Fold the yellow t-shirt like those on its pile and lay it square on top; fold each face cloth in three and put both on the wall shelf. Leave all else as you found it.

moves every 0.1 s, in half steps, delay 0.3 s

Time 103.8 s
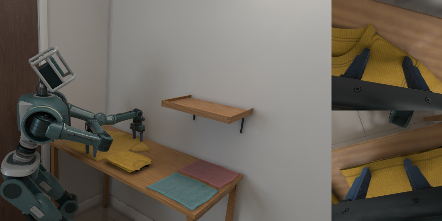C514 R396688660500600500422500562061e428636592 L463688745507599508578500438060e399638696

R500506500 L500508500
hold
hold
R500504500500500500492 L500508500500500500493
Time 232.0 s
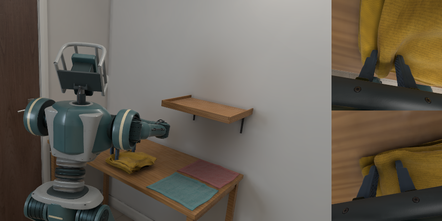C514 R459681667500600500578500438032e504617607 L437680639500600500578500438032e362619640

R501502502 L500502500
hold
L500502500
R500502500500500500495 L500502500500500500494
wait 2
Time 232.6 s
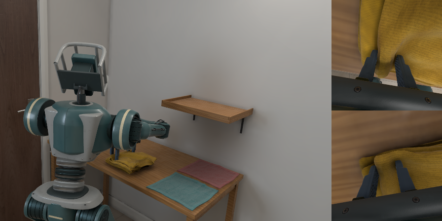C514 R459681667500600500578500438032e504617607 L437680639500600500578500438032e362619640

hold
R498502501500500500495 L498504501498500501495
hold
R500502500500500500497 L500502500
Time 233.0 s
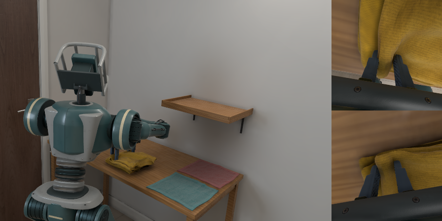C514 R459681667500600500578500438028e504618607 L437680638500600500578500438027e362619640

hold
R500504500500500500497 L500502500500500500495
hold
R500502500
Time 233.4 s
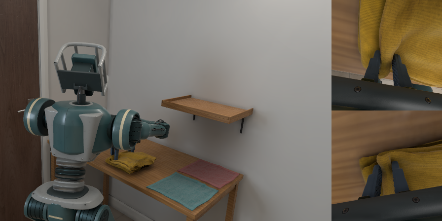C514 R459681667500600500578500438020e503618607 L437680638500600500578500438022e362619640

hold
R500502500500500500491 L500502500501498502491
R500502500500500500491 L500502500501498502491
R500502500500500500495 L501502502500500500495
R501502502500500500495 L501502502500502500495
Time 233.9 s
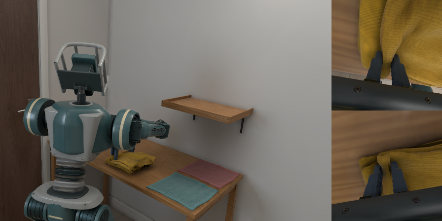C514 R459682667500600500578499438018e503618607 L437680638500600500578500438017e362619639

L500502500
L500502500500500500500
hold
hold
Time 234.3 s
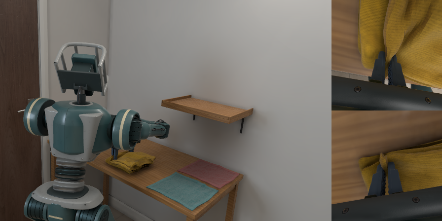C514 R459681667500600500578499438007e503618607 L437681639500600500578500438007e362619639

L500504500
R497502500
L498502501
hold
hold
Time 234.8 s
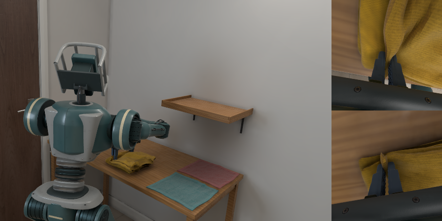C514 R459681667500600500578499438007e503617607 L437681639500600500578501438007e362619639

hold
R498500501 L500498500499500498500
R498496501499498498500 L498494501496500495500
R495494504495498494500 L497492502494500492500
R494494505493500490500 L495492504492500489500
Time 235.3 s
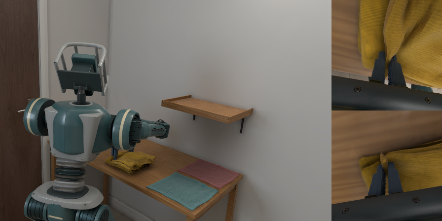C514 R459681667500600500578499438007e503617607 L437680639500600500578500438007e362619639

R492496506490500487500 L494494505490500487500
R492496506489500486500 L492496506489500486500
R490496507489500486500 L490498507489500486500
R490500507490500487500 L490498507490500487500
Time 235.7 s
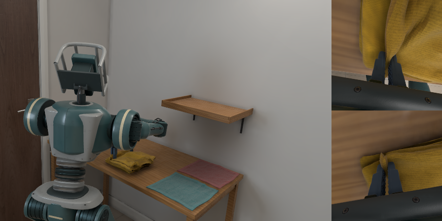C514 R458680668507600495578492438007e498616610 L436679639507600495578491438007e357620639

R490502507493500490500 L490500507493500490500
R492502506494498492500 L492502506494500492500
R494502505495500494500 L494504505494500495500
R495504504496500495512 L495504504495500496511
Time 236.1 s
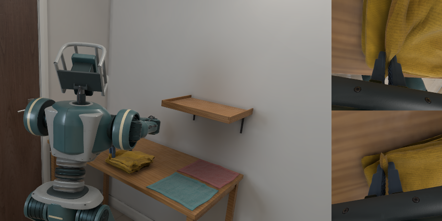C514 R456679669515598488577481439007e491615613 L434678641515598489577481439007e352621639

R496504505 L497502502
R495502504500500500517 L497500502499500498517
R497498502 L495498504
R495496504500500500510 L495496504500500500510
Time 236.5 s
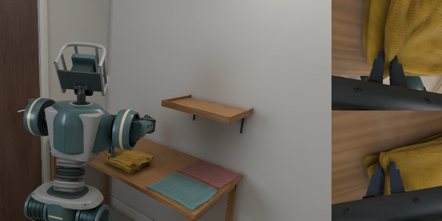C514 R455680670519597485576476440019e483614615 L433679642519597485576476440018e348623638

R494494505 L494494505
R494494505 L495494506
R496492505 L495492504
R498490504 L497490502
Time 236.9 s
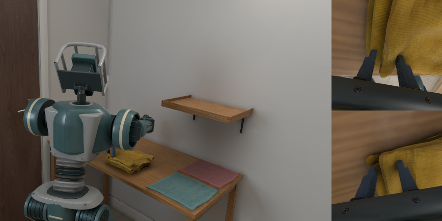C514 R454679671519597485576476440038e482614615 L432678642519597485576475440037e347622638

R497480502501500502500 L495482504501500502500
R495472504504500505500 L494472505504500505500
R495462504506500508500 L494462505506500508500
R494456505507500510500 L495456504507500510500
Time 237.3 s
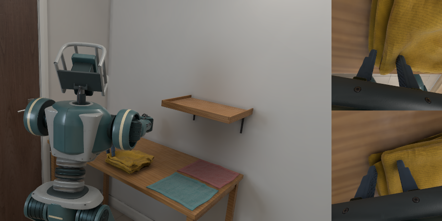C514 R453677672519597485576476440038e481613616 L431676643519597485576476440037e346621638

R494450505510500513500 L495450506511500512500
R495450504511500514500 L494450505511500514500
R497454502510500513500 L495456504510500513500
R498464501508500511500 L498466501508500511500
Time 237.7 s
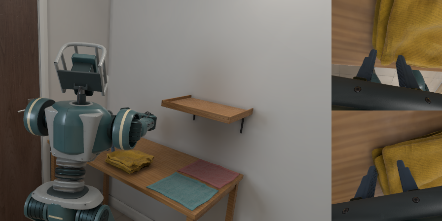C514 R452668673512599491578485439038e487609615 L430667644512599491578484439037e348615640

R498480501 L498480501
L500494500502500503500
hold
hold
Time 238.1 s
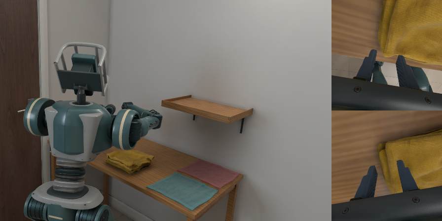C514 R451660673504600497578495438038e493606614 L429660645505600496578494438037e351610641

R500500497500498500512 L496500501500502500512
R499500496 L490500503500506500500
R500500493501496502500 L482498503500510500500e483488500
R497500490501494502500 L477498502500512500500e477488499
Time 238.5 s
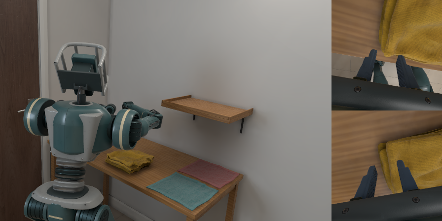C514 R451660673504600497579495438038e493606614 L429660645504600497578495438037e351610641

R498498487500492500500 L471496501500514500500e473494497
R496498485500492500500 L466496501500518500500
R497496482500490500500 L460496503501520502500
R497498480500490500500 L456496505501524502500
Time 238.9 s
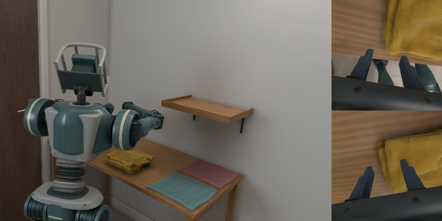C514 R451660671504600497581495442050e495607613 L424659645504600497573495432049e347608641

R496496478500488500500 L456496505501524502500
R495498479500488500500 L455496503500524500500
R495498479498488501500 L457496502500526500500
R495498479498488501500 L458496501501526502500
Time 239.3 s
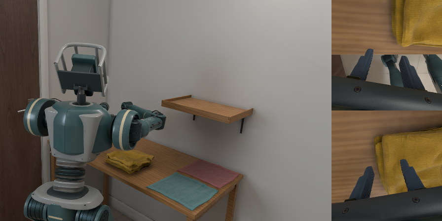C514 R450659668504600498585496447050e497607612 L417658646503600497562496422049e341608640

R495496479501488502500 L461496501501524502500
R496496478501490502500 L461496501501524502500
R497498480500490500500 L463496500500524500500
R496498478500488500500 L464496499500524500500
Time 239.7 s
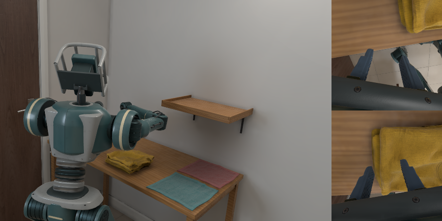C514 R448659663503600498590496456050e501607611 L407657647502600498545497411049e331607637

R495498479500488500500 L464496499500524500500
R495496479500488500500 L466496498501524502500
R496498481498488501500 L469498498501524502500
R497498480498488501500 L470498497501526502500
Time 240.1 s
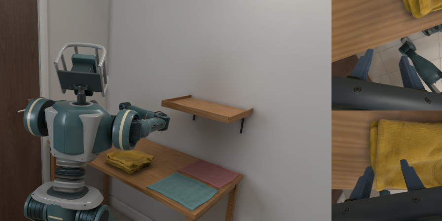C514 R448658659503600499593497463050e502607610 L400657647502600498531497405049e325607635

R496498478501488502500 L474498495500526500500
R495496479501488502500 L474496495500524500500
R495496479500488500500 L477496492501524502500
R495498479500488500500 L477498492501524502500
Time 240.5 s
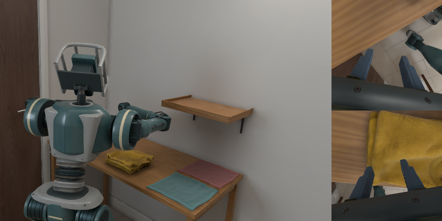C514 R447658655503600499596497471050e504607609 L393656647501600498512498401049e320606632

R496498478500488500500 L481498492501524502500e479490488
R496498478500488500500 L483498490500524500500
R496496481498490501500 L484498489500526500500
R496498481498490501500 L486500488500528500500
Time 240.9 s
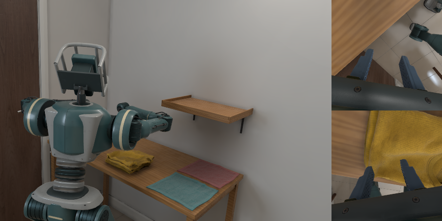C514 R445657650502600500598498479050e506607608 L388655645500600499495499400049e315605630

R495496479501488502500 L488498487500530500500
R495498476501488502500 L489498486500532500500
R495498479500488500500 L489498486500534500500
R496498481500488500500 L490498487500536500500
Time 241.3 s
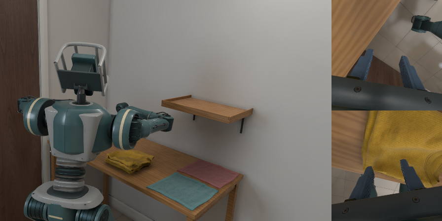C514 R444656646502600499599498487050e508607607 L385655643500600500475500403049e312604628

R496496481500488500500 L490498487500534500500
R496496478498488501500 L492498486500534500500
R495496479498488501500 L492498486500534500500
R495498479501488502500 L492498486500536500500
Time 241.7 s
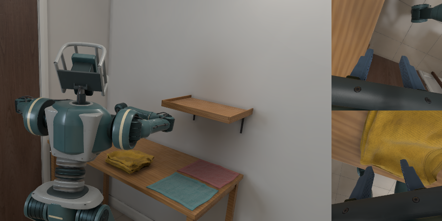C514 R443656642502600500600499496050e509607606 L383655640500600500452500412049e309604626

R495498479501488502500 L492498486500536500500
R496498478500488500500 L492498486500534500500
R495498479500490500500 L492498486500534500500
R496498481500490500500 L493500488500534500500
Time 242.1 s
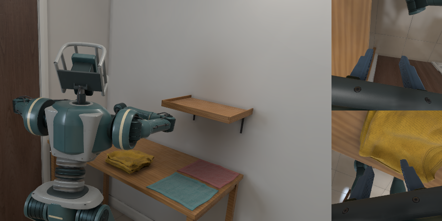C514 R442655637500600500600500506050e510607605 L381654637500600500429500430049e307604624

R496496481500488500500 L495500486498534501500
R497496480500488500500 L496498485498534501500
R496498481501490502500 L498498487500532500500e495494496
R495498484500492503500 L497500490500528500500e492490496
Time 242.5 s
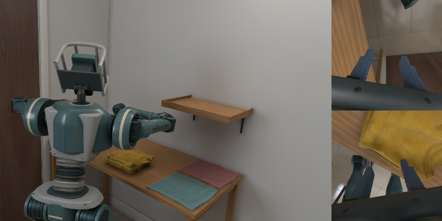C514 R441655632501600500599499514050e511607605 L379654634500600500414500450049e305604622

R496498485498492501500 L498500491500522500500e492496496
R497498490500492500500 L500500493499518498500
R498500491 L498500494500514500500
R498500494500498500500 L499500496500510500500
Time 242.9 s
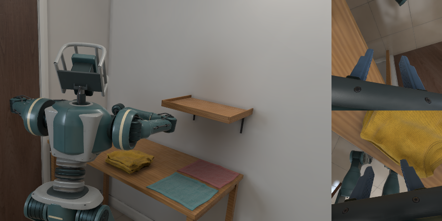C514 R440654629499600500598501520050e512607604 L379654632499600500406500467049e304603622

L500500497500506500500
hold
R500500500
hold
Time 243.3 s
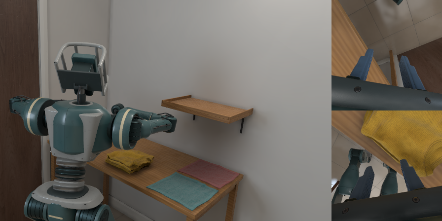C514 R440654627500600501597500523050e512607604 L379654630500600500403500476049e304603621

hold
R500492500 L500492500
R500478500e500480500 L500476500e500478500
R500460500500498500500e500460500 L500460500e500458500
R500450500e500450500 L500450500e500448500
R500442500e498446501 L500442500e501448502
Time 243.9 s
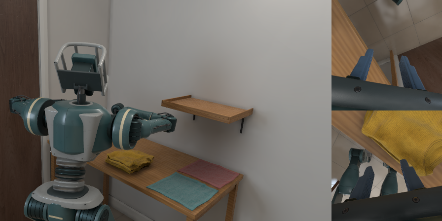C514 R440653627500600501597500523050e512607604 L379653630500600500403500477049e304603621

R500448500e498452501 L500448500e501452502
R500456500e500458500 L500458500e501458502
R500462500e500462500 L500464500e500462500
R500460500e500460500 L500460500e500462500
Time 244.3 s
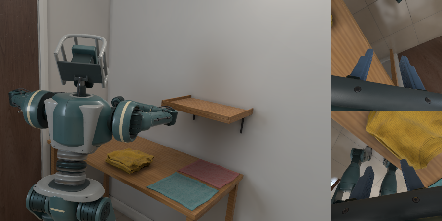C514 R440642627499600501597500524050e512597605 L379641630500600500403500477049e304593621

R500462500e500462500 L500462500e500462500
R500466500e500462500 L500464500e500462500
R500470500e500466500 L500468500e502462499
R500478500e502472499 L500478500e502468499
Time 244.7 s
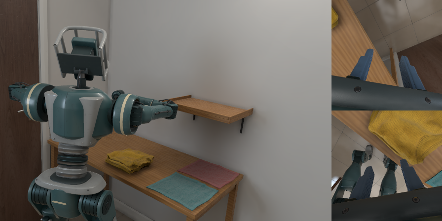C514 R440633627500600500597500524050e512588605 L379633630500600500403500477049e304584621

hold
hold
hold
hold
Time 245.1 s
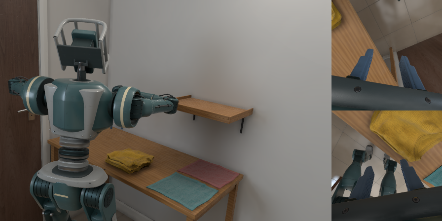C514 R440628627500600501597500524050e512581605 L379627630500600500403500477049e304577621

R500498500
B500500499
B500497492
B501494482
B501490471
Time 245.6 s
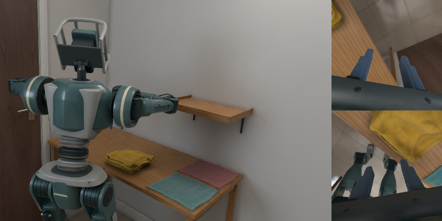C514 R440628627500600501597500524050e512581604 L379628630500600500403500477049e304576621

B501487461
B501483451
B501481442
B501478435
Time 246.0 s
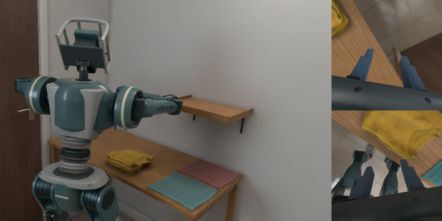C514 R450628624500600500599500517050e520581596 L389628632500600500401500484049e314576629

B501476429
B501474424
B501473421
B501473419
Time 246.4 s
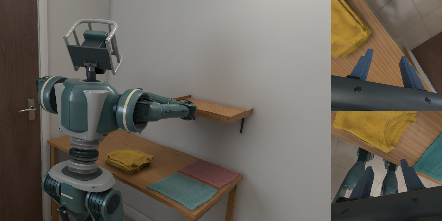C514 R470628616500600501600500501050e533581580 L412628633500600500400500500049e333576639

B501472417
B501473418
B501473421
B501475425
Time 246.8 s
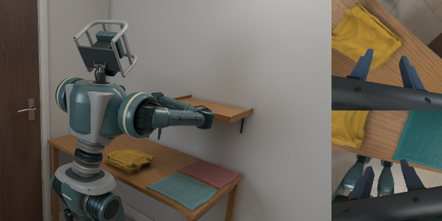C514 R497628597500600501597500477050e549581548 L444628627500600500403500523049e369576652

B501476429
B501479436
B501481444
B501484453
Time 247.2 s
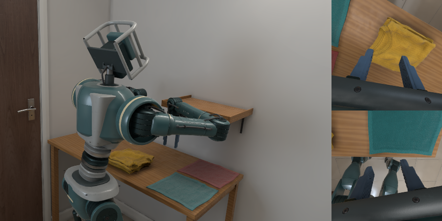C514 R521628571500600501589500454050e559581506 L477628613500600500412500547049e415576656

B501487462
B501491472
B501495483
hold
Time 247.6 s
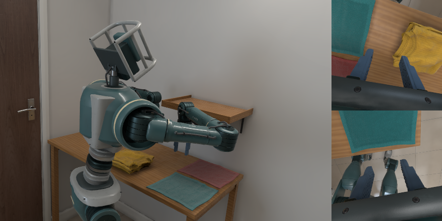C514 R530628554500600501582500442050e560581487 L493627602500600500419500558049e434576654

hold
hold
hold
hold
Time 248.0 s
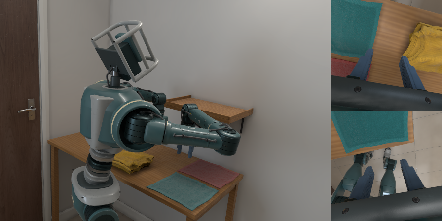C514 R533628549500600501579500439050e559581478 L497627599500600500421500562049e444576652

R500504500 L503508498
R500508500 L505518496
R500514500 L508528494
R500518500 L512534493
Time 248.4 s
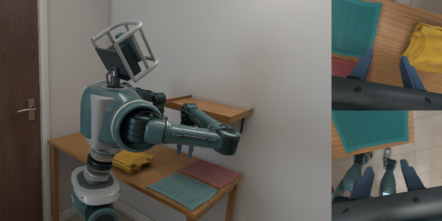C514 R533628549500600501579500439050e559581479 L497628599500600500421500562049e443576652

R500522500 L517544490
R498526501 L522550489
R500530503 L528556487
R500534503500502500500 L535560487
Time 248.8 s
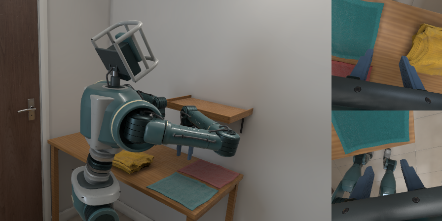C514 R532631549500600501579500439050e559582478 L499634597500600500421500562049e446579651

R498536501 L538560487
R498536501 L539556486
R498536501 L542550486500502500500
R498538501 L545546487
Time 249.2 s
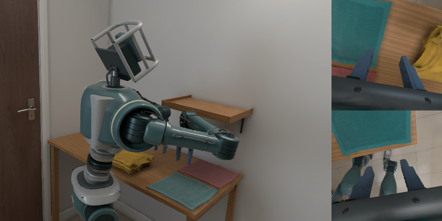C514 R532639550500600500579500438050e559586479 L507648594500600500421500562049e454586648

R498538501 L550542490
R498536501 L556542495
R500536500500502500500 L564538500e544512475
R498536501 L568534502
